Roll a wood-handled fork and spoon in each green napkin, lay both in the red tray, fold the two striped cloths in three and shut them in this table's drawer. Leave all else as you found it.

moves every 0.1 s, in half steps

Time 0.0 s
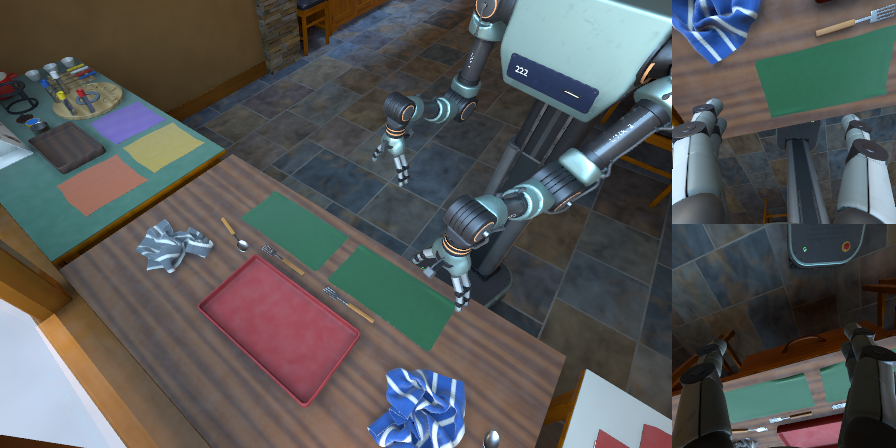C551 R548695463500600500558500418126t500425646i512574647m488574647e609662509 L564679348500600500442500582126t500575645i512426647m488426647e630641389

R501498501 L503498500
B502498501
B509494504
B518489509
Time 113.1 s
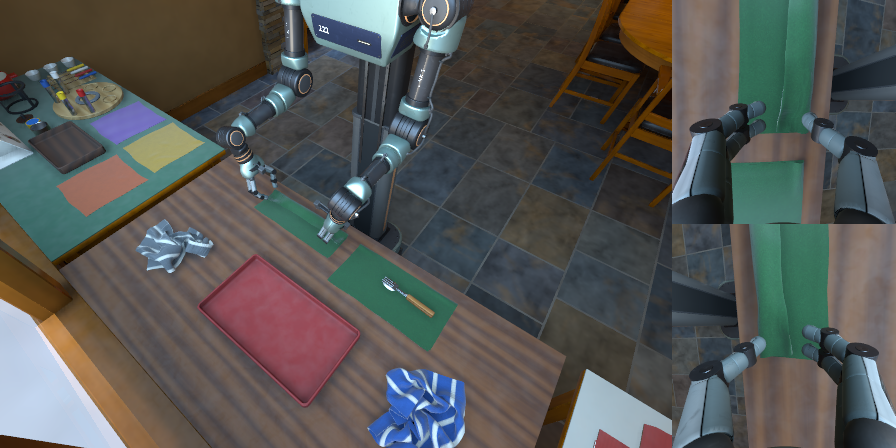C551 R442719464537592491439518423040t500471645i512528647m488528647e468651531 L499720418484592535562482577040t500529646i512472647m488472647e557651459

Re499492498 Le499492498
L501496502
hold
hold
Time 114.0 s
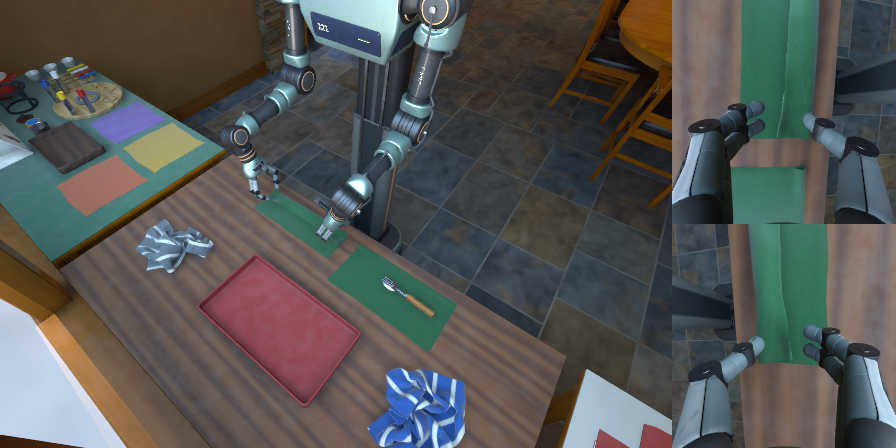C551 R445720463535592484438509422043t500469645i512530647m488530647e473650535 L497720421477592530563490577043t500531646i512471647m488470647e560650465

R556502497461498512500 L485504555480502536500t500502500i500498500m500498500
R552504495461500512500t500496500i500503500m500503500 L484506554480502536500t500504500i500496500m500496500
R549504492463500511500t500498500 L483506549482500535500t500502500i500498500m500498500
R552508492463498511500t500496500i500504500m500504500 L478506550482500535500t500504500i500495500m500496500
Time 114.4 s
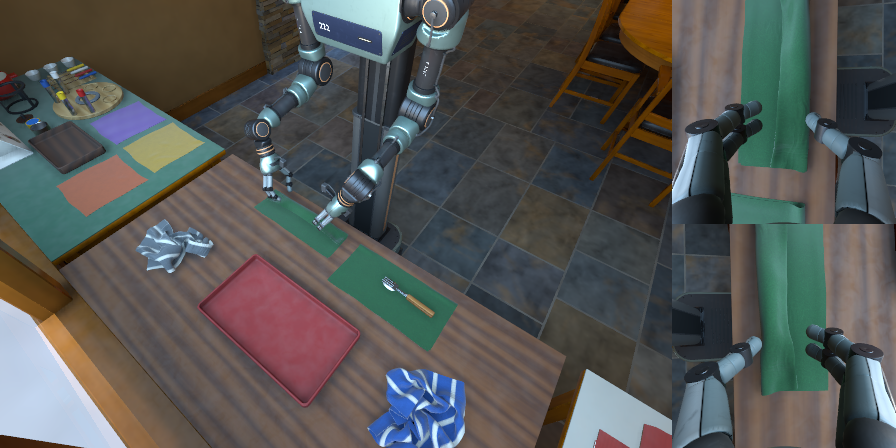C551 R456721461527587459439483422050t500466645i512533647m488533647e487648545 L493721432454587518563517576050t500534646i512468647m488467647e567649481

R551506493463498511500 L481506548480500533500
R536504497473500508500 L489504534486500524500i500497500
L497500515
R502498499497500500500
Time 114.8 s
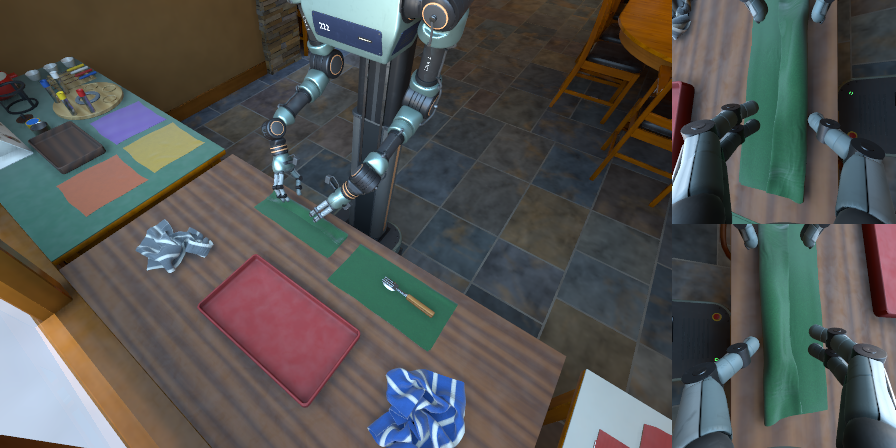C551 R463722460523580444441466427055t500463645i512535647m488535647e495646550 L490722438440580510558535573055t500536646i512464647m488465647e570646490

hold
hold
R501500502
hold
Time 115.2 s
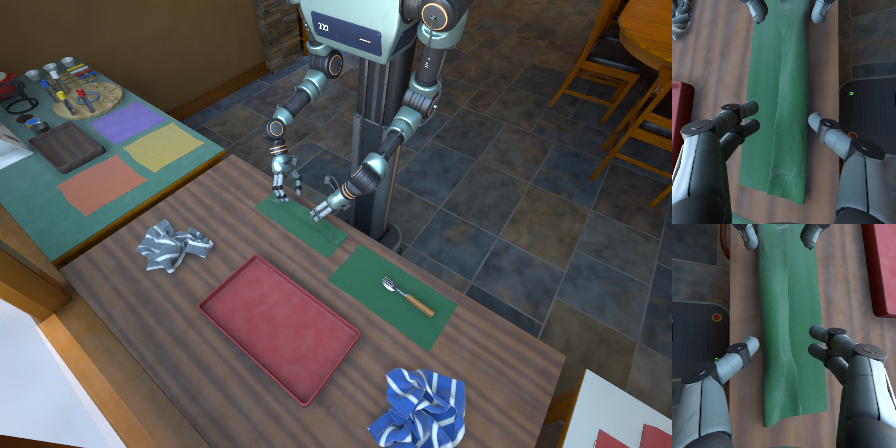C551 R463722460523580444441466427055t500463645i512535647m488535647e495646550 L490722438440580510558534574055t500536646i512464647m488465647e570646490

hold
R501500502
hold
hold
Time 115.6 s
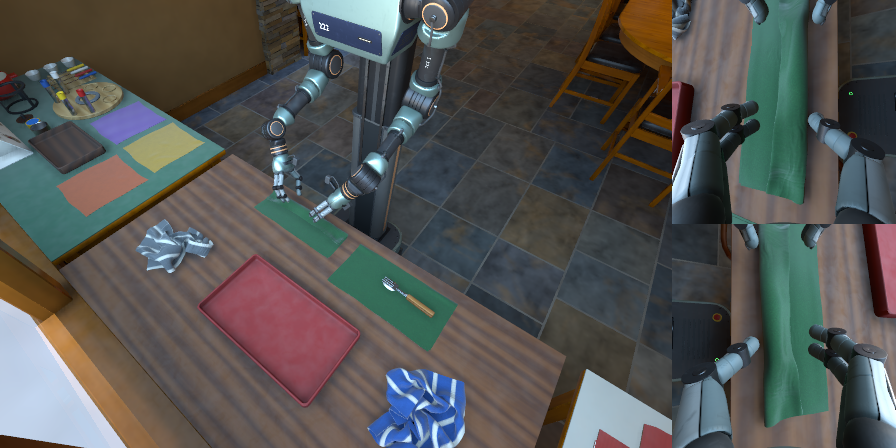C551 R463722460523580444441466427055t500463645i512535647m488535647e495646550 L490722438440580510558534574055t500536646i512464647m488465647e570646490

hold
hold
R501504502502500499500t500501500i500499500m500499500 L503506500505500496500t500498500i500502500m500502500
R500510503503500498500t500505500i500497500m500497500 L502512499509500493500t500494499i500504499m500504499
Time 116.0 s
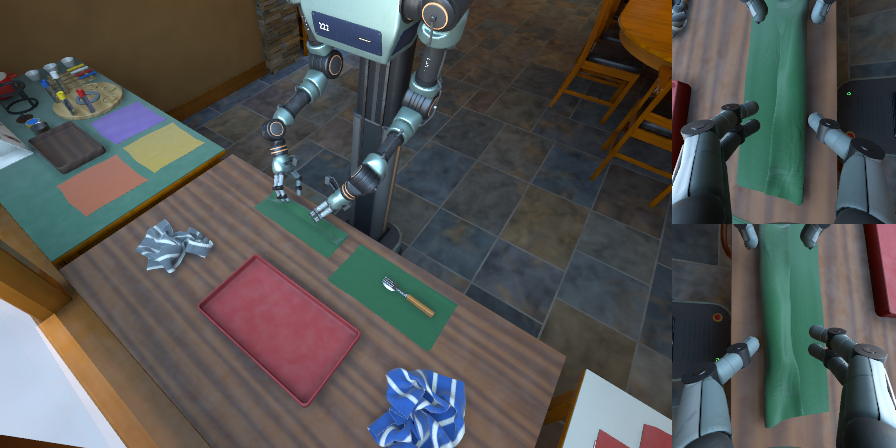C551 R463722460524580445441466427055t500463645i512535647m488535647e495646550 L490722438441580511559533574055t500536646i512464647m488465647e570646490

R498514501505500496500t500503500 L500514497511500491500t500498500i500501500m500501500
R497512500505500496500t500505500i500495500m500495500 L502514499511502491500t500494499i500504499m500505499
R500512500505500496500t500505500i500495500m500495500 L500512497511502491500t500498500i500503500m500503500
R501512502505500496500t500505500i500495500m500495500 L502512499511500491500t500497500i500502500
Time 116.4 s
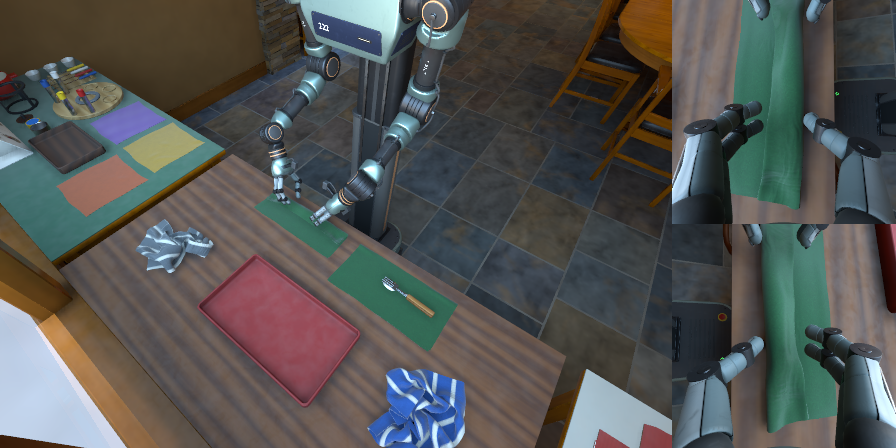C551 R463726460526581448440471425044t500469645i512530647m488530647e492647549 L490726437447583519561522576045t500531645i512469646m488469646e568648485

R501512502503500498500t500501500i500499500m500499500 L502512499t500492498i500506499m500506499
R501512502t500505499i500496499m500496499 L501514502503500498500t500499500i500501500m500501500
R501512502t500502500i500498500m500498500 L501514502t500502500i500501500
R501512502t500505499i500496499m500496499 L501512502t500504501i500499501
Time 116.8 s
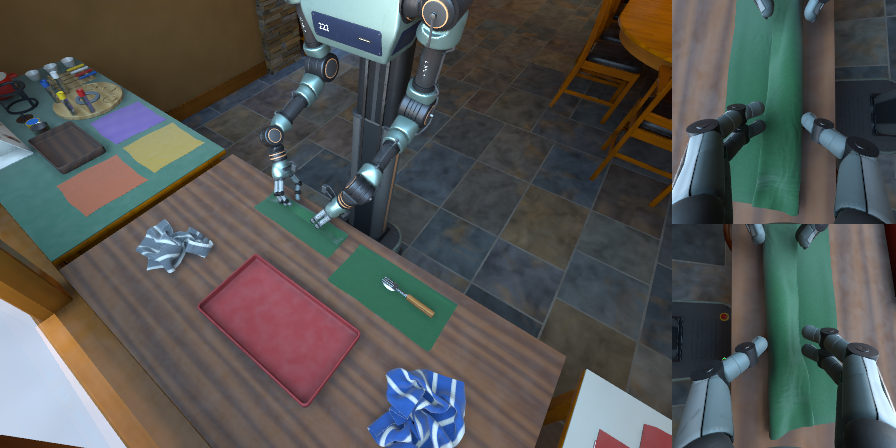C551 R463729460527581448440472425037t500473645i512527646m488527646e491647548 L490729438449583521562519577041t500529645i512471646m488471646e566648482

R500510500t500499500i500501500m500501500 L501512502
R501512502t500499500i500500501m500500501 L501510502
R500512503i500500501m500500501 L500510500
R500510503 L501510502
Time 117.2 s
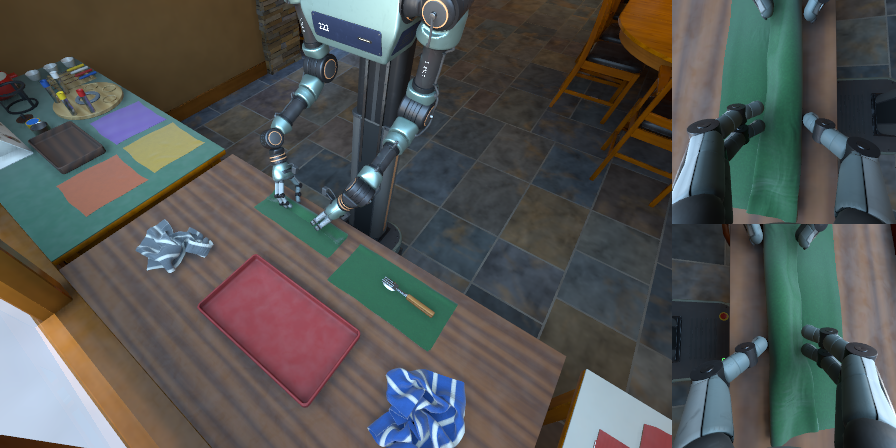C551 R463731460527581448440472425037t500472645i512527647m488527647e490648547 L490732438449583521562519577043t500530645i512470647m488471646e566649481

R500506500 L500506500
L501502502
hold
Rt500499501
Rt500502501i500498500m500498500
R501502502t500502500i500497499m500497499 L501502502t500497500i500503500m500502500
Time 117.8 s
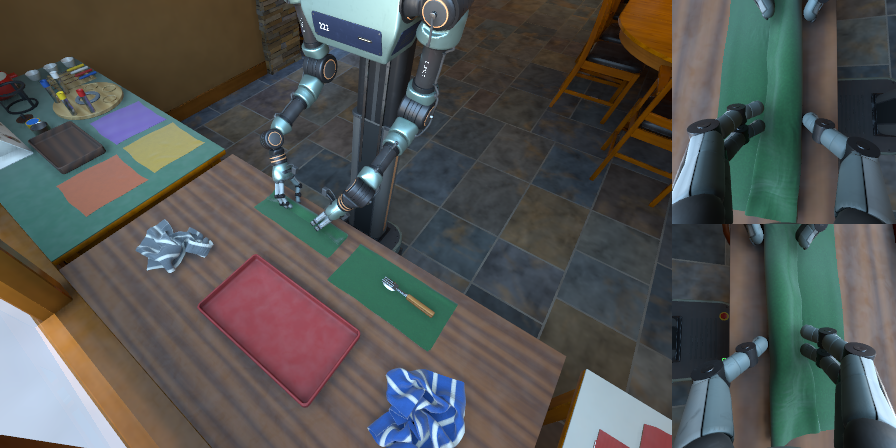C551 R463731460527581449440473425035t500474645i512526647m488526647e489648547 L490732438448583521562519577042t500530645i512470647m488471646e566649480

R504504505t500504499i500495499m500495499 L502502503t500495499i500504499m500504499
R504504505t500505499i500494499m500494499 Lt500494499i500505499m500505499
R502504503t500503499i500496499m500496499 L501502502
R502502503t500503500i500496499m500496499 L501502502t500497500i500503500m500503500
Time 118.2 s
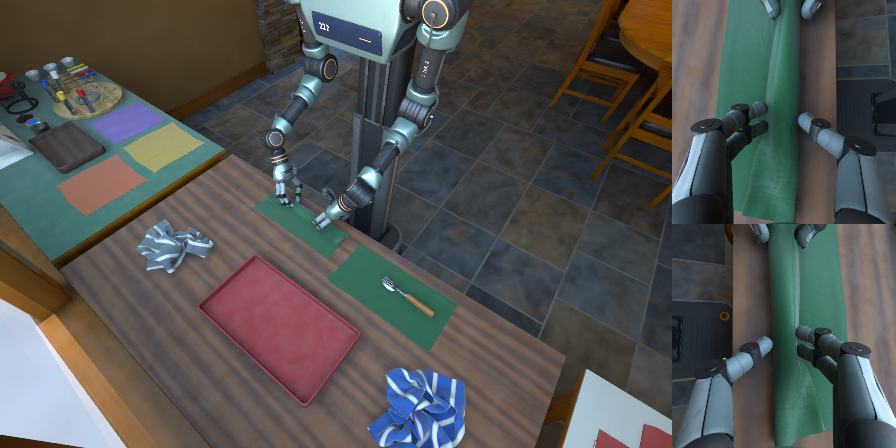C551 R463732461527581449440472425025t500479644i512520646m488520646e490648547 L491732438449583521562519577032t500524644i512475646m488475645e566649481

Rt500503499i500496499m500496499 Lt500499500m500501500
Rt500503500 L501500502
Rm500497500 Lt500499500i500501500m500502500
Rt500502500i500498500 Lt500498500i500502500
Rt500500501i500499501 L501500502m500503500
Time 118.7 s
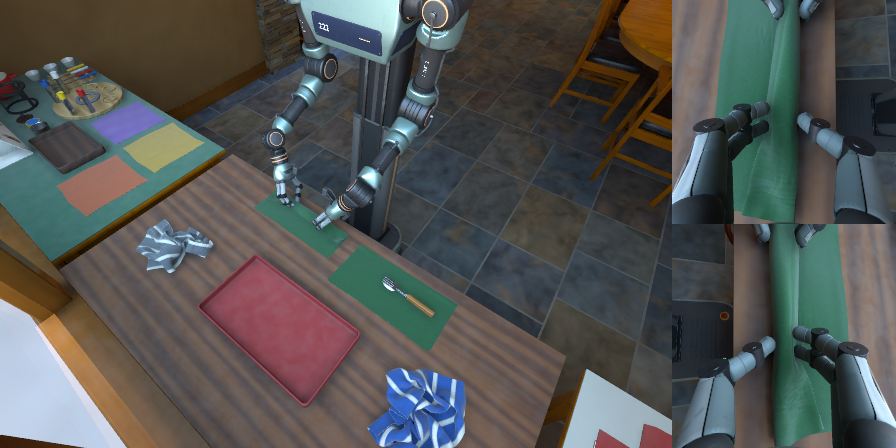C551 R463732461527581448440472425017t500482643i512517645m488517645e490648547 L491732438449583521562519577030t500523644i512477646m488476646e566649481

R501500502t500499501i500500501m500500501 Lt500497500i500502500m500504500
Lt500496500i500503500
Rt500500501i500499500m500499500 Lt500496499m500505499
Lt500495499i500503499m500506499
Lt500497499
Rt500501500i500497500m500498500 Li500501500
Rm500497500 Lm500506499
Rt500502499i500496499
Rt500503499i500495499m500496499 Lt500497500
R501500502502500499500t500504499 L501500502502500499500t500496500i500501500m500507499
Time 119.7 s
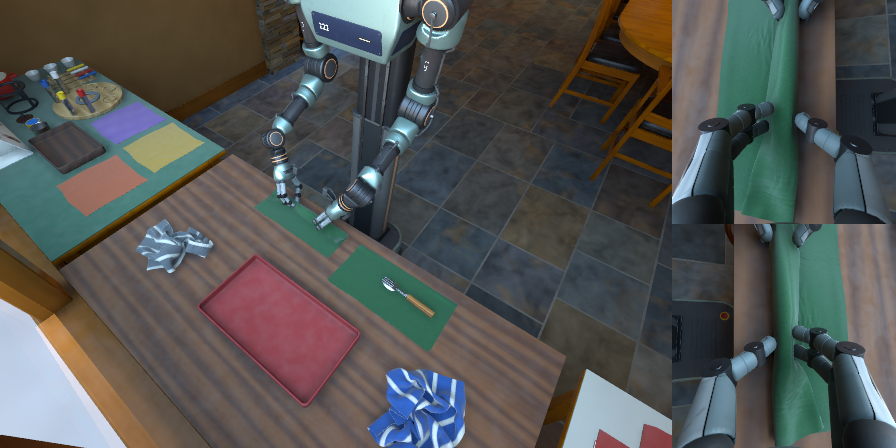C551 R463732461527581448440472425016t500483644i512516646m488515646e490648548 L491732438448583521562519576026t500521644i512481646m488476647e566649481

R499498498513500490500 L498498501511500491500t500497500m500506499
R498494494522500483500m500496499 L496494498520500484500t500497499m500507499
R494492489528500478500 L492492493527500479500t500496499i500501500
R494492489530500477500t500503499i500497499m500498499 L493492491528500478500t500497499
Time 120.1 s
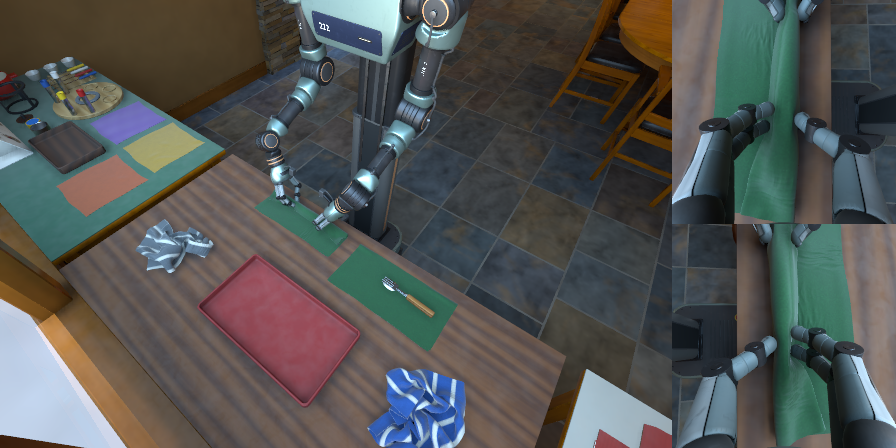C551 R463732461535584459438488423013t500484644i512514646m488514646e486649542 L490731438456585531563504578023t500520645i512482646m488478647e562650476

R493492491530500477500t500501500m500499500 L494492492526500477500t500499500i500499500m500504499
R493492495530500477500 L496494495526500477500t500499500i500500501
R493492495527500479500 L496492495525500480500
R495492494525500480500 L495492494524500481500i500501500m500502500
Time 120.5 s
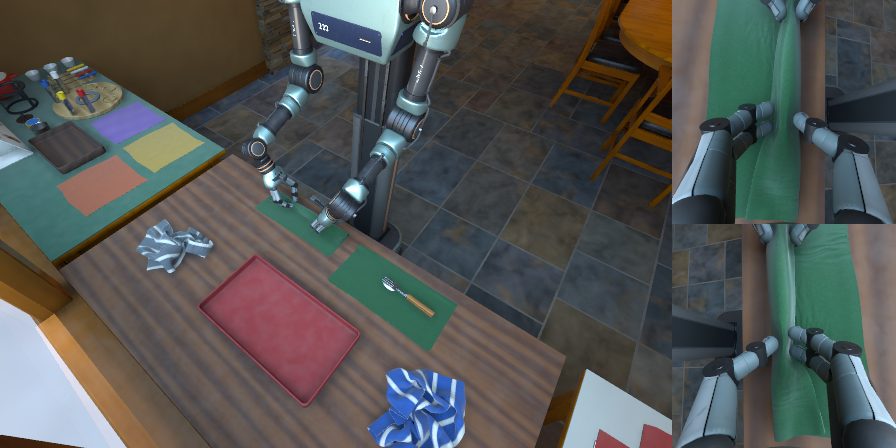C551 R462730459549584477438515423011t500485644i512513645m488513646e477650532 L489730437469583546561480576021t500519645i512482646m488481646e555650465

R497494492524498479500m500499500 L495492494524500481500t500499500
R497494492524500479500 L495494494524500481500t500499500
R495494494524500481500 L495494494524500481500t500499500m500501500
R493494495525500480500 L494494492524500481500t500498500i500501500m500502500
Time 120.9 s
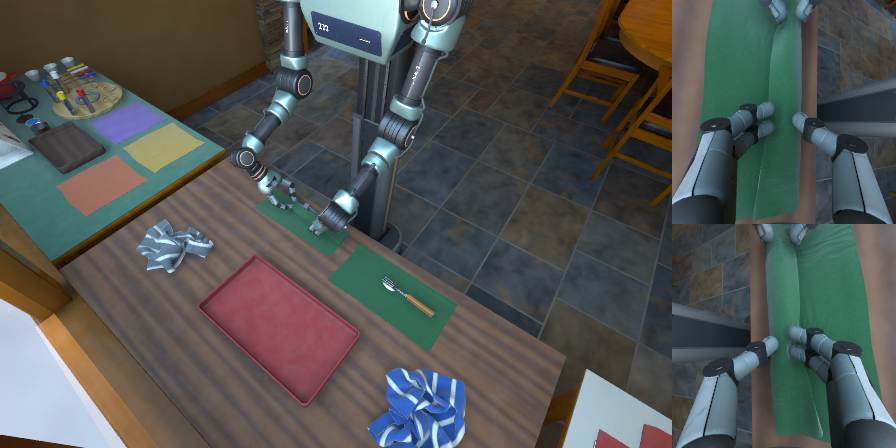C551 R461729458561579491442537428010t500485644i512513645m488512646e467649522 L488729435480578560557460571018t500518645i512483646m488482646e547647454

R493494495525500480500 L494494492524500481500t500497501i500503501m500503501
R495494494522500483500t500501500i500499500m500499500 L495494494522500483500t500500501i500500501m500500501
R496494495514500489500t500502501i500498501m500498501 L498494497514500489500t500497499i500503499m500503499
R500496500 Lt500499500i500501500m500501500
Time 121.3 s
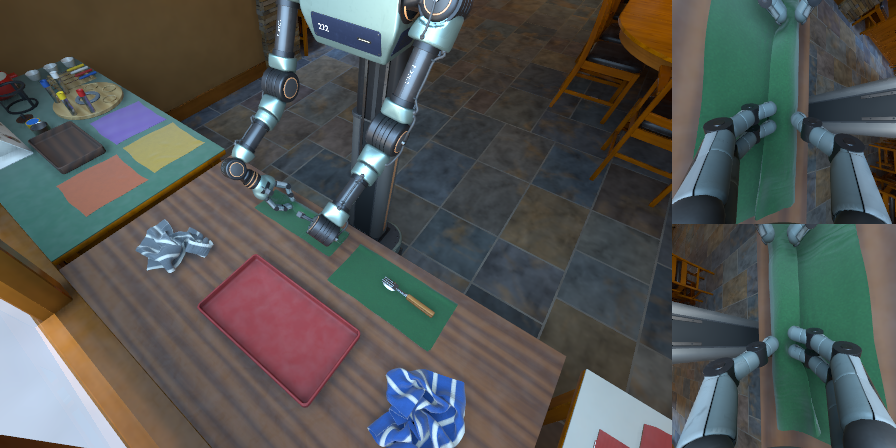C551 R460728457570572502447553434010t500485644i512512645m488512646e458644511 L487728434488570571552444564015t500516645i512484647m488484647e538642441

Rt500503501i500498501 Lt500500501
Rt500501500i500499500m500498500 Lt500500501
Rm500499500
Rt500502499i500498499m500498499 Li500501500m500501500
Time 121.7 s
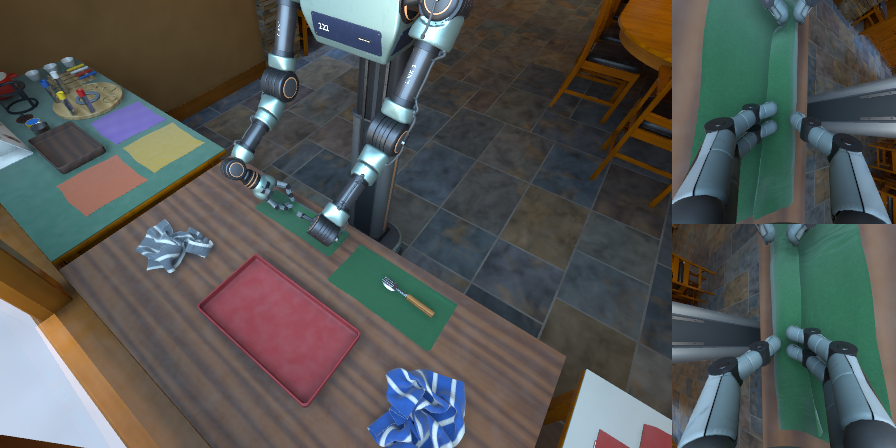C551 R460728457570571503447554435005t500488645i512510646m488510647e458644511 L488728434489570571551443564014t500515646i512485647m488485647e539642441

Rt500505498i500496498m500496498
R500496500t500505498m500496498 L500496500t500501500i500499500m500499500
R496486498498498504500t500502500i500499500m500499500 L499488496494502502500i500499500m500499500
R492478496498496507500t500495501i500505501m500506501 L498480494490504503500t500503500i500498500m500498500
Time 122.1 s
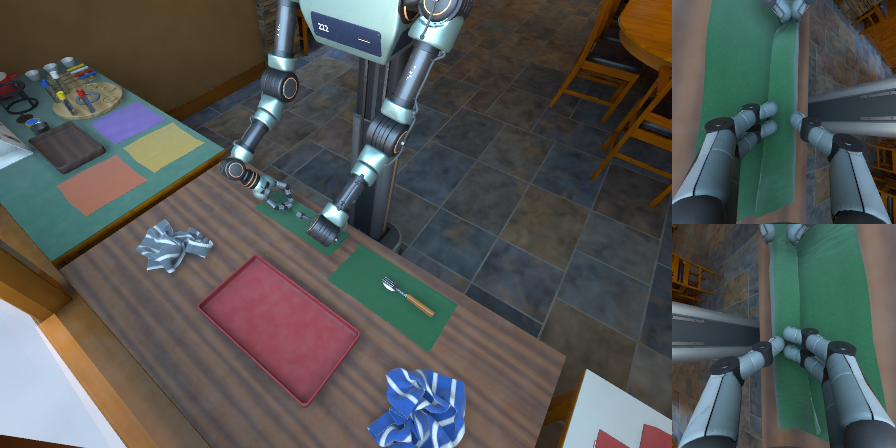C551 R460727457570572503447554434000t500492643i512507645m488507645e458645512 L487727434489570570552444565014t500516646i512485647m488485647e539643442

R489476496497496510500t500492502i500508502m500509502 L498476491487504503500t500502500
R486480495497498510500t500492501i500508501m500509501 L500480487488504501500t500503500i500498500m500497500
R483486495497498510500t500493501i500507501m500507501 L499486483488502501500i500498500m500498500
R482492496497496512500i500505500m500505500 L499490483486504501500t500502500i500498500m500498500
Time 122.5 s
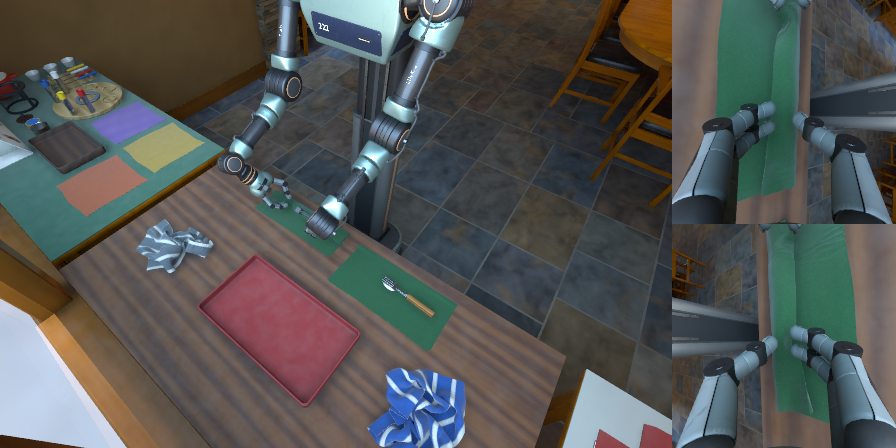C551 R457724455565576503445549432015t500483645i512515646m488516647e460645513 L487724431489576564554451568019t500519646i512483647m488483647e541644446

R480494498494494522500 L501494482477504503500
R480496500491496530500t500498500i500502500 L505496481468504505500t500501500i500499500m500499500
R478496504489496534500m500501500 L511498479465504504500i500499500m500499500
R474498505489496534500t500498500i500502500m500501500 L513498475464504503500t500501500i500499500m500498500
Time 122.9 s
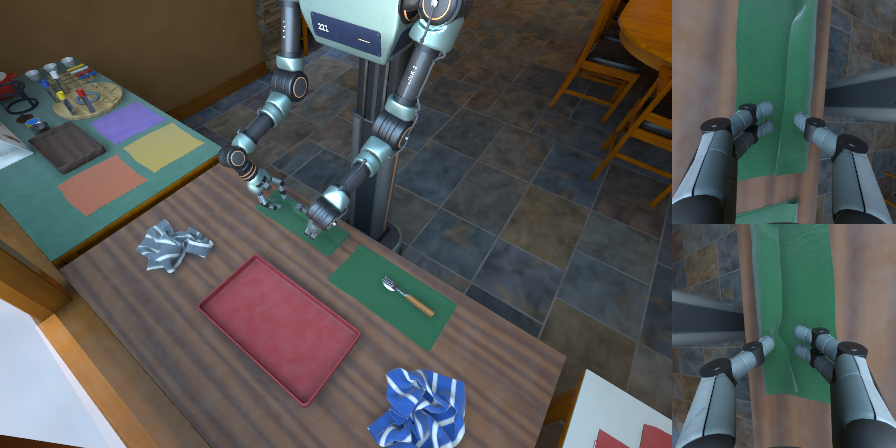C551 R451723455549587500440534428021t500480645i512518646m488519647e467647517 L487723426489587548557466575022t500520646i512481647m488481647e544647454

R468500507489496534500m500501500 L515500470464504503500i500499500m500499500
R463504508489496534500m500502500 L515504468465504504500t500501500i500498500m500499500
R460506511490494536500m500501500 L520506464462506504500i500499500m500499500
R459508512490494536500t500499500i500501500m500501500 L524508463464504503500t500501500i500499500
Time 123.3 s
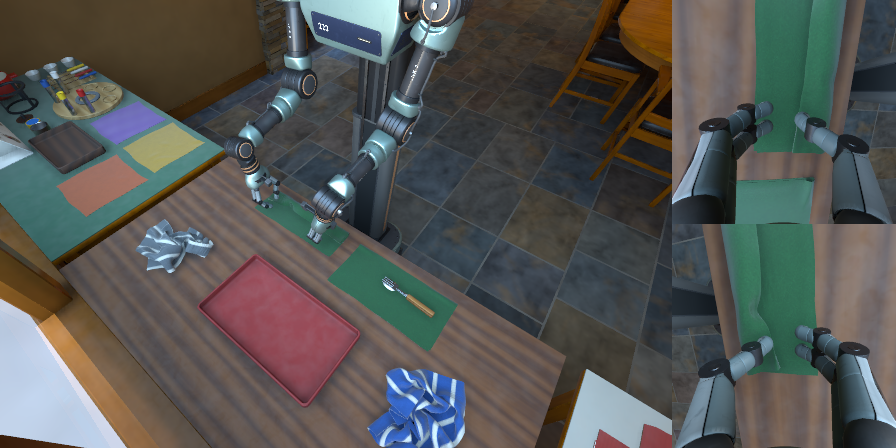C551 R444724456527596494436513424024t500479646i512520647m488520647e473649523 L490724418488596525560487579024t500521646i512480647m488480647e548648462

R455512515488496537500m500501500 L528512461462504504500t500501500i500499500m500499500
R460512516491496530500 L526512465468504505500
R475508510495498519500 L514508479481502502500
hold
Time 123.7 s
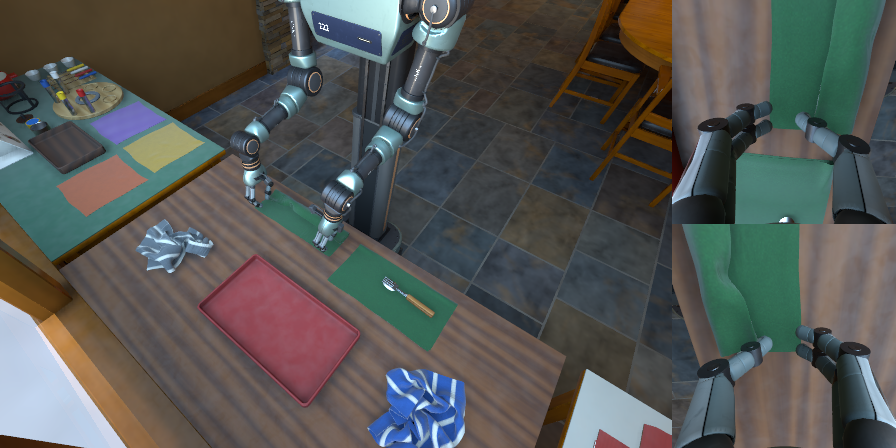C551 R435727459507599489438495422026t500478646i512521647m488521647e477649527 L495727411486599505562505578026t500522646i512479647m488479647e553649467

R500500500 L500500500
hold
hold
hold
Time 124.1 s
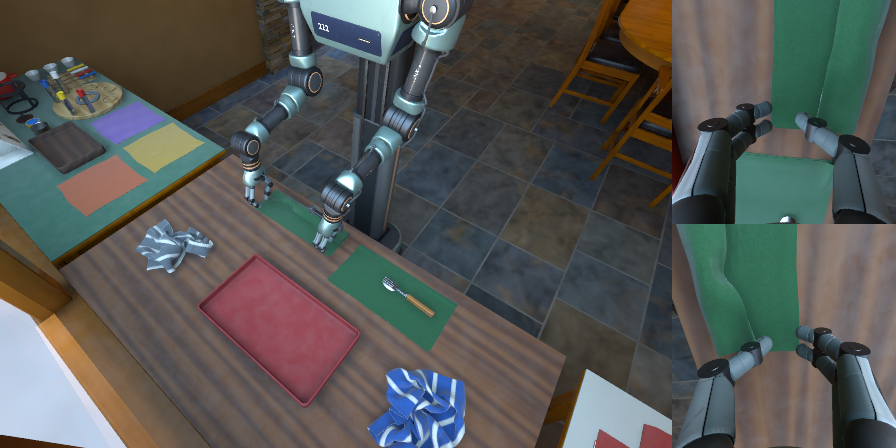C551 R435727459506599489437495422026t500478646i512521647m488521647e477649527 L495727411486599505562505578026t500522646i512479647m488479647e553649467

R502496503
hold
hold
R504510505 L505508506497502500500
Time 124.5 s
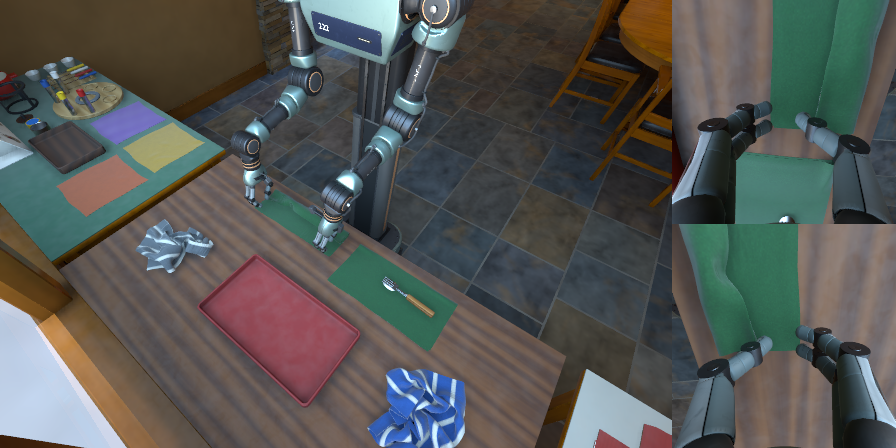C551 R435727459506599489437495422026t500478646i512521647m488521647e478649528 L495727411486599505562505578026t500522646i512479647m488479647e553649467

R508518507 L509516511
R506520508 L508520514499500498500
R505516506501500502500 L507516509499500498500
R502514503 L504512505
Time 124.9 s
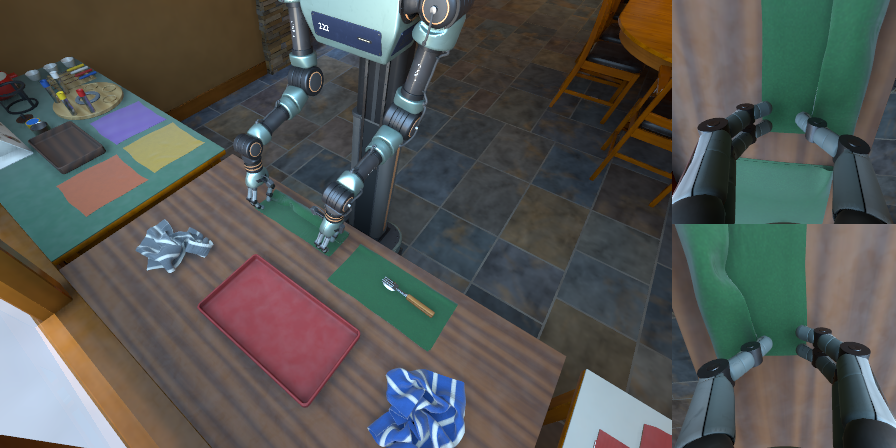C551 R436731460506599489437495422026t500478646i512521647m488521647e478649528 L496731413487599504563505578026t500522646i512479647m488479647e553649468

R502510499 L501508502499500498500
R500506500 L500506500
R501504502500500503500 L500504500
R502504503 L501504502
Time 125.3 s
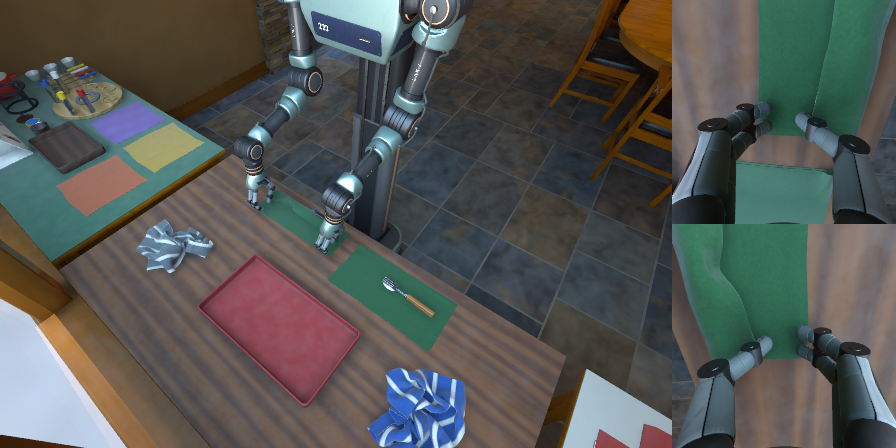C551 R436733460505599489438495422026t500478646i512521647m488521647e477649527 L496733413488599504563505578026t500522646i512479647m488479647e553649468

hold
L501500502497500500500
Rt500499500
L501500502500500500500t500501500
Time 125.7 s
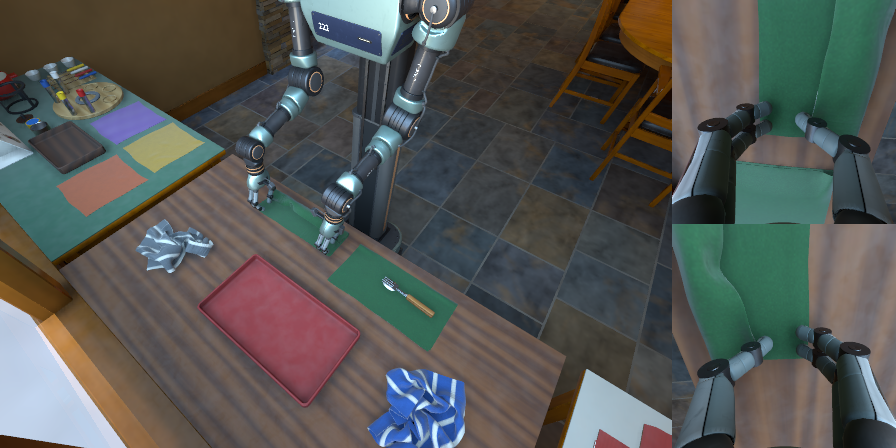C551 R436733460504599489438494422025t500479645i512521647m488521647e478649527 L496733413488599502563506578026t500522646i512479647m488479647e553649468

hold
hold
hold
Rm500499500 Lt500499500i500501500m500501500
R502500503t500503499i500497499m500496499 L502500503498500501500t500501500
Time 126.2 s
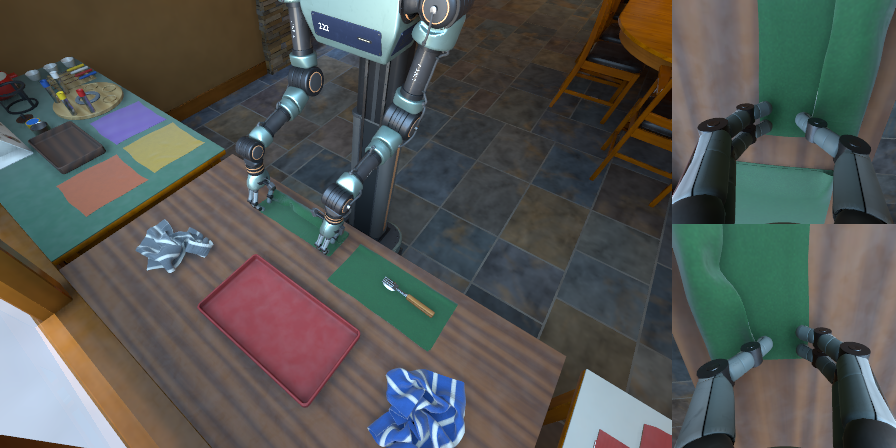C551 R436733460504599489438494422025t500479645i512521647m488521647e478649527 L496733413488599503563505578025t500522645i512479647m488479647e553649468

Rt500508498i500493498m500493498 Lt500495499i500504499m500504499
R502500503498500501500t500512496i500490497m500490497 L504500505t500491497i500508498m500508498
R502500503t500511496m500491497 L502500503498500501500t500487496i500510497m500510497
R502498503t500508497i500493498m500493498 L502498503t500489496i500509497m500509497
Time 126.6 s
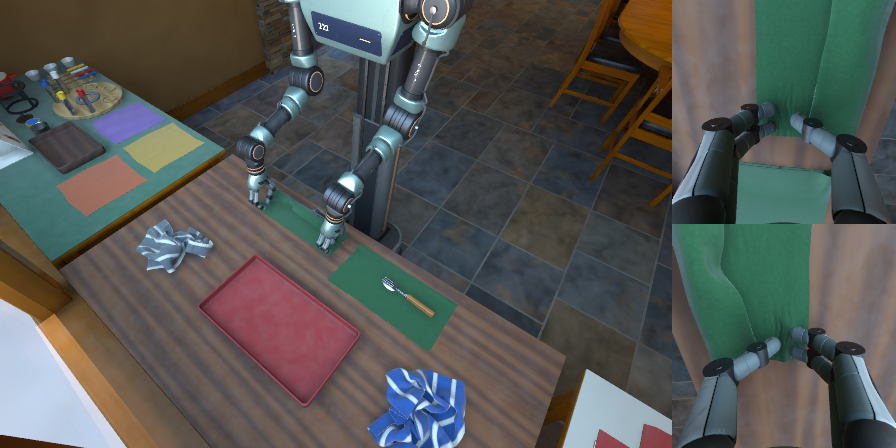C551 R437733460504599489438494422006t500489642i512512644m488512644e478649528 L497733413487599502563506578011t500514643i512486645m488486645e553649469

R502496503498500501500t500504500i500496500 Lt500493498i500506498m500506498
Rt500491505i500506503m500506503 L502498503498500501500t500507503i500495502m500495502
R502498503497500500500t500491505i500506503 L502498503t500509504i500494503
Rt500493503i500505502m500505503 L504498505t500507504m500495503
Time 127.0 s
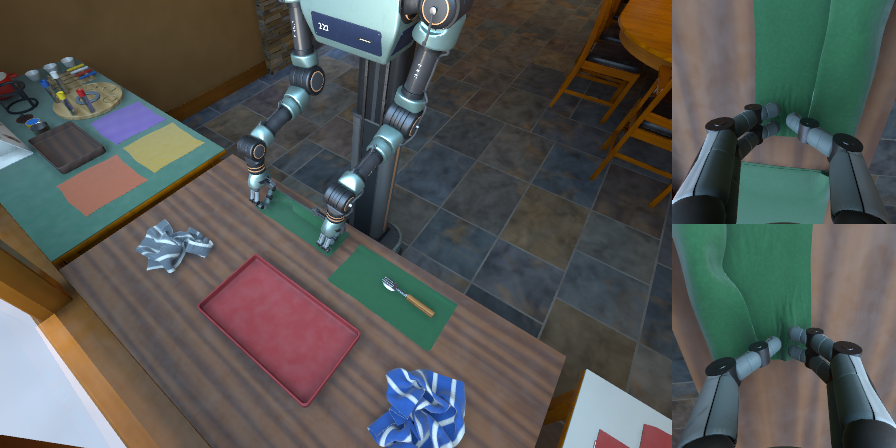C551 R437733461504599488438493422011t500486645i512514646m488514646e479649529 L497733414487599501563507578010t500513644i512486645m488487645e554649470

R502500503498500501500i500501501 L502498503500500503500t500503502i500499501
R504500505i500501500m500501500 Lt500500501m500501501
R504500505498500501500t500503499i500498499m500497499 L502500503498500501500t500497499i500503499m500502499
R502500503t500506498i500495498m500495498 Lt500493497i500506498m500506498
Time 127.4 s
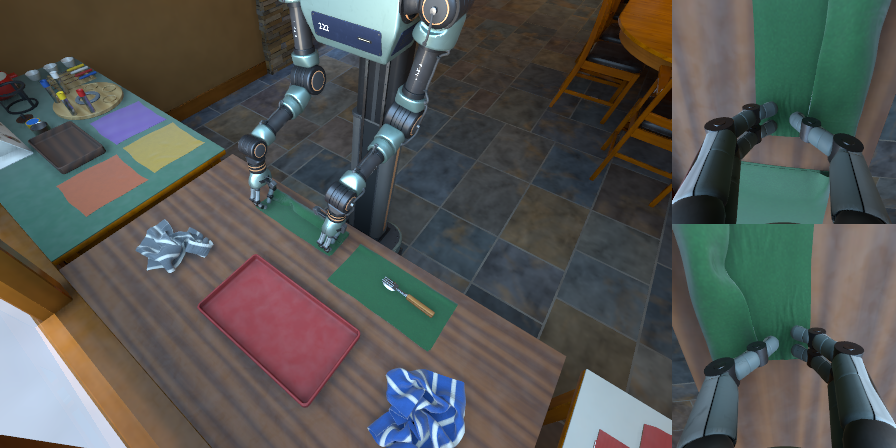C551 R437733461503599487438492422012t500486645i512515646m488515646e480649530 L497733414486599501563508578012t500514645i512486646m488486647e555649471

Rt500509497i500493498m500493498 Lt500501501i500500501m500501500
Rm500494498 L501498502i500499501m500499501
Rt500494503i500503502m500503502 L501498502t500504502
Rt500492503
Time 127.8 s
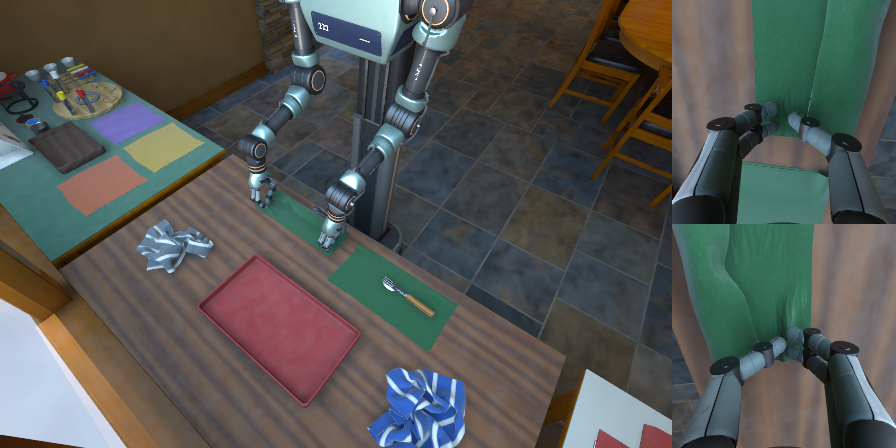C551 R437733461503599487438491422000t500493643i512510645m488509645e480649530 L498733414486599501563509578010t500514645i512487646m488487647e555649471

Rm500505502
Rt500496501 Lt500502501
Rt500497501m500502500 Lt500503501
Rm500502500
Rt500497501
R501498502m500501500 L501498502t500503501
R501496502 L501496502
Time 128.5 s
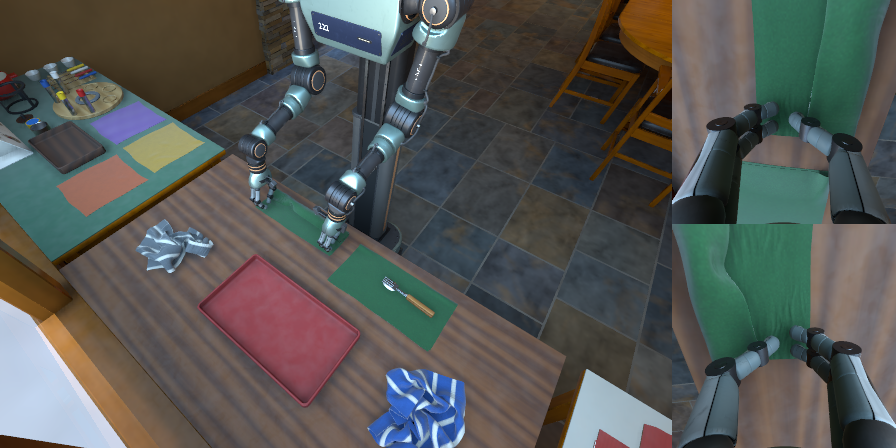C551 R437733461503599487438491422011t500486645i512514647m488514646e480649530 L498733414486599501563509578011t500514645i512487647m488487647e555649471

R501492502t500497501m500499500 L500494500t500503501
R501490502 L500492500
R500492500t500501500 L499490498t500499500
R500494500t500499500i500502500m500502500 Lt500501499i500497500m500497500
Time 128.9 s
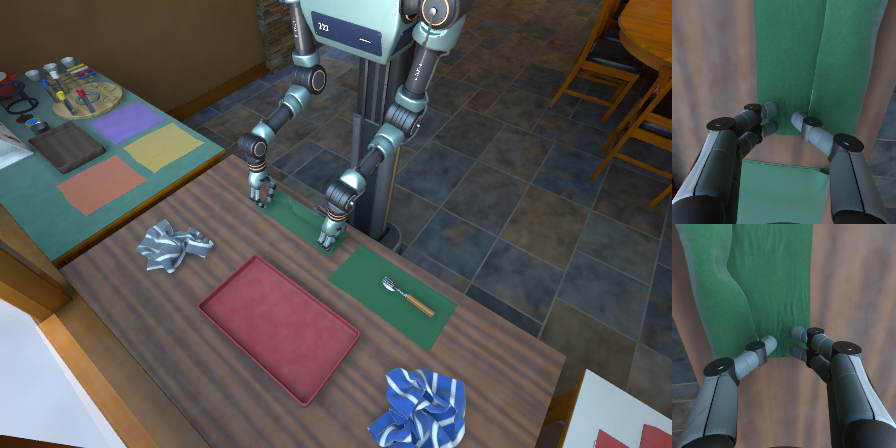C551 R437732461503599487438491422014t500483646i512514647m488514646e480649530 L497732414486599501563509578014t500517646i512487647m488486647e555649471

R499496498503500498500 L499496498503500498500
R499498498505500496500t500496500i500505500m500505500 L499498498505500496500t500504500i500495500m500495500
R496498498505500496500 L498498497505500496500t500503500
R496498498505500496500t500495500i500505500m500505500 L498498497505500496500t500505500i500495500m500495500
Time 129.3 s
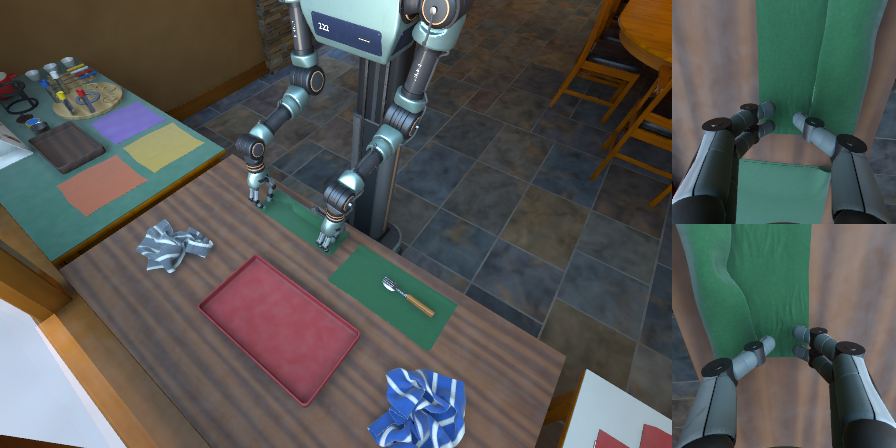C551 R437731461505599489438494422019t500481646i512517647m488517646e479649529 L497731414487599503563506578019t500519646i512483647m488483647e554649469

R499498498505500496500 L499498498505500496500
R499498498505500496500t500495500i500505500m500505501 L500498500505500496500t500505500i500495500m500495500
R499498498505500496500m500504500 L500498500505500496500
hold
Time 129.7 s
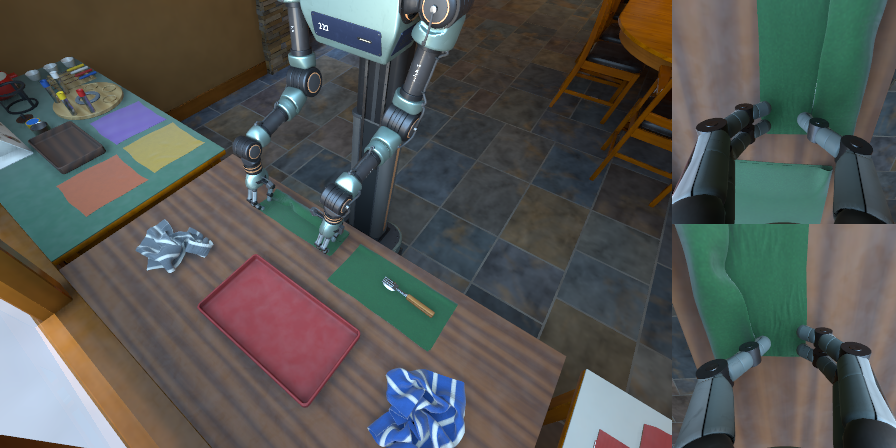C551 R436731460508599493437499422030t500476646i512523647m488522647e476649526 L497731413490599507563501578030t500524646i512477647m488477647e552649467

R500502500502500499500 L500500500
R501504502 L500502500
R501504502 L501504502
R501504502 L501506502
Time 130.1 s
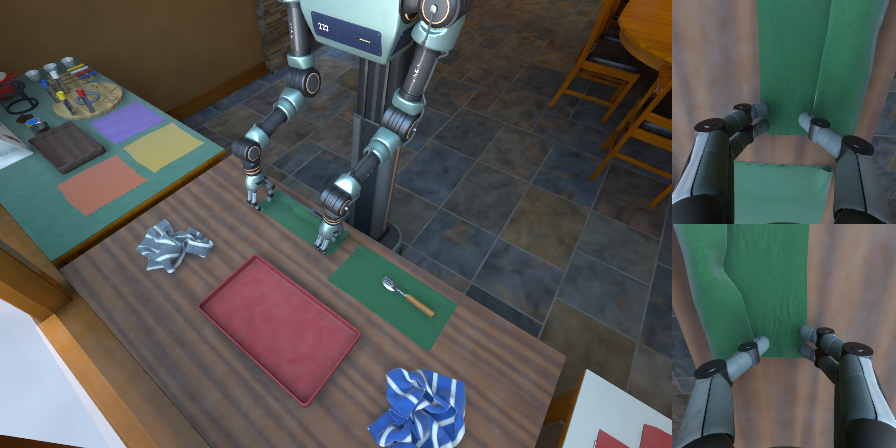C551 R436732460508599494437500422032t500475646i512524647m488524646e475649526 L496732413491599507563500578032t500525646i512476647m488476647e552649466

R501506502 L503508500
R503506500
L501502502
hold
hold
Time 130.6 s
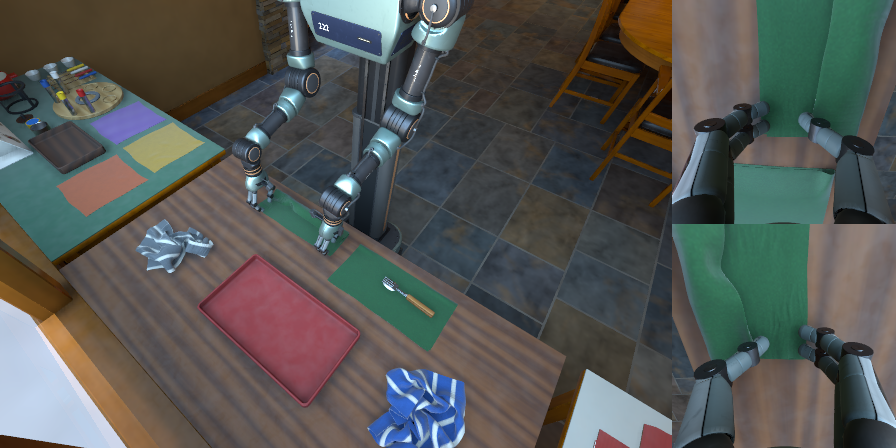C551 R436733460508599493437500422031t500475646i512524647m488523646e475649525 L496733413490599507563501578031t500525646i512477647m488477646e551649466

R502502503t500502500i500499500m500499501 L502502503t500499500i500501500m500501500
Rm500501501 Lm500499500
R504502505t500506499i500495499m500497500 L504502505t500494498i500504499m500503499
R504502505500500500500t500510497i500492498m500493499 Lt500489497i500508498m500508498
R507502505t500514495i500489496m500490497 L504502505t500484494i500512496m500513497
Ri500491498m500491498 L504500505t500484494i500513496m500514496
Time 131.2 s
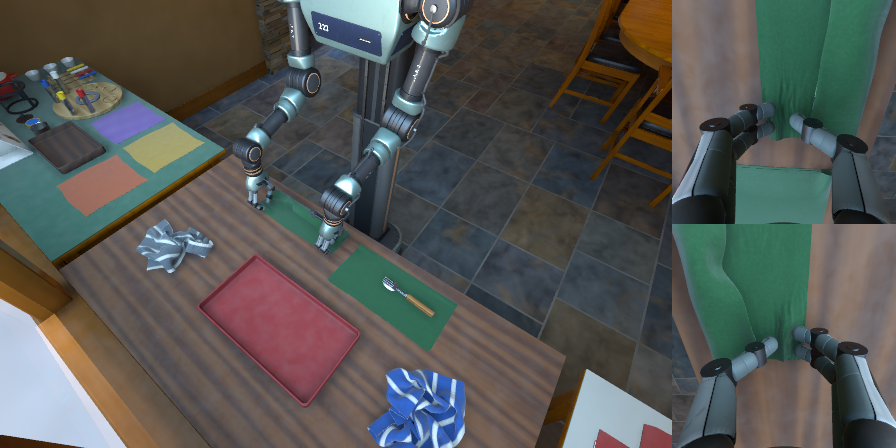C551 R436733460508599493437500422016t500484643i512517645m488518645e476649526 L497733413491599507563501578015t500515643i512483645m488482645e552649466

R504500505t500494502i500503501m500502501 L504498505t500490496m500510497
Rt500492504m500505503 Lt500509505i500494503m500494503
R502498503498500501500i500506502 L502498503t500514506
R502500503i500502501 L502498503498500501500t500511506m500492504
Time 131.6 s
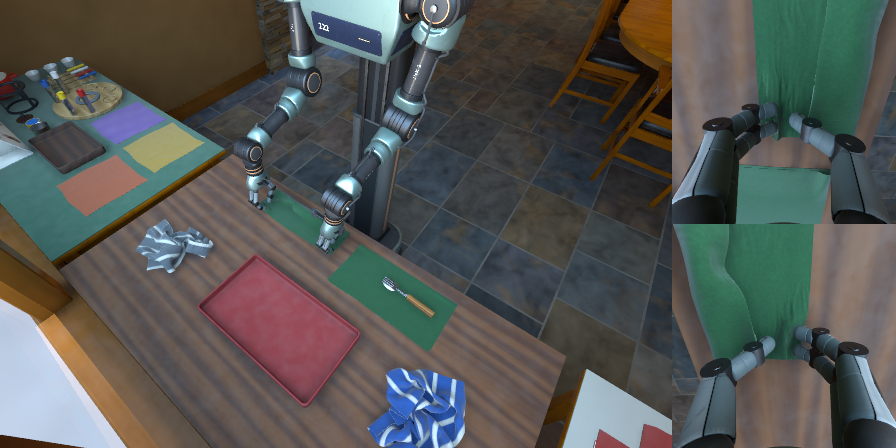C551 R437733461507599493437499422020t500481645i512519646m488517646e476649526 L497733414491599507563500578016t500517644i512484646m488485645e552649467

Rt500503499i500497500m500499500 L502500503t500505502
R502502503t500507498i500494499m500496499 L502500503t500501500
R504502505t500511496i500491497m500492497 Lt500496499i500503500m500501500
Rt500511496i500491497m500491497 L502502503t500492498i500506499m500504499
